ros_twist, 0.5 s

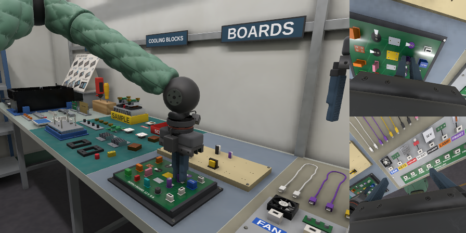R 740 8 231, 0 0 -100, 0 -100 0, 110. L 602 333 28, 0 0 -100, 28 -96 0, 12. Camera 332 -116 308, 48 85 -23, 87 -49 1

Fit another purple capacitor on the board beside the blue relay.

right_twist: {linear: {x: 0.001, y: 0.000, z: 0.000}, angular: {x: 0.00, y: 0.00, z: 0.00}}
right_gripper: {position: 0.110}
left_twist: {linear: {x: 0.002, y: 0.000, z: 0.004}, angular: {x: 0.00, y: 0.00, z: 0.00}}
left_gripper: {position: 0.027}
